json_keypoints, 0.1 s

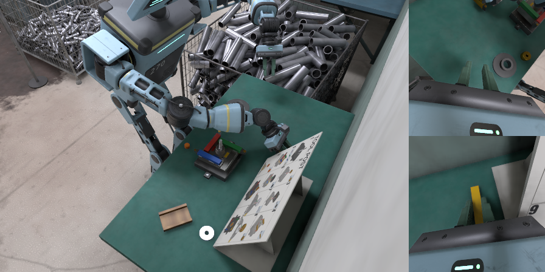R 769 -9 30, 76 7 -64, 9 -100 0, 20. L 504 256 149, 40 -51 -76, -78 -62 0, 25. Base. Camera 922 -791 1003, -39 51 -76, 81 59 -1
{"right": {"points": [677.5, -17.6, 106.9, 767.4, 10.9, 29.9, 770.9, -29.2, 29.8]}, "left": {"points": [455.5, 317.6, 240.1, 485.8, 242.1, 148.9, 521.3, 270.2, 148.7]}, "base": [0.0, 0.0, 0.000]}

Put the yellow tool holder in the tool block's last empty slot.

{"right": {"points": [677.6, -17.5, 111.9, 768.3, 1.0, 34.9, 770.1, -19.3, 34.8]}, "left": {"points": [455.5, 317.5, 240.1, 485.8, 242.1, 149.0, 521.3, 270.2, 148.8]}, "base": [0.1, -0.1, 0.000]}
